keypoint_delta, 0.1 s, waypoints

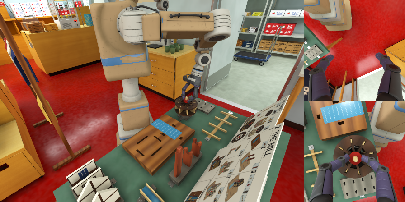R 182 473 725, -29 94 -16, -48 0 88, 26, tips 0 -19 145, 0 23 146. L 73 244 1195, 0 100 -1, -25 1 97, 110, tips 0 64 146, 0 -63 147. Base. Camera 597, -2 55 84, 100 4 0

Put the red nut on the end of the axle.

R504500489479501528506501508t500504499i500494499 L513539450543512447477481482t500493500i500514500 B500500500
